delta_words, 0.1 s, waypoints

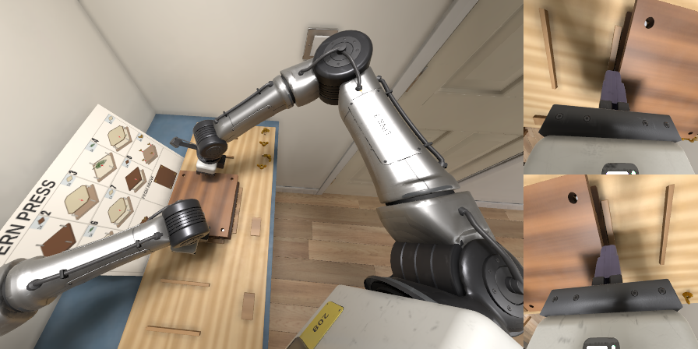R -182 514 296, -29 96 3, 9 -1 100, 0. L -200 514 80, -29 96 0, 8 2 100, 0. Base. Camera 606, 0 88 48, 100 0 0

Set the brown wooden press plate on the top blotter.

R left 2 down 5 near 7 tipnear 1 open 1 L right 1 down 4 away 6 tipaway 1 B500499500
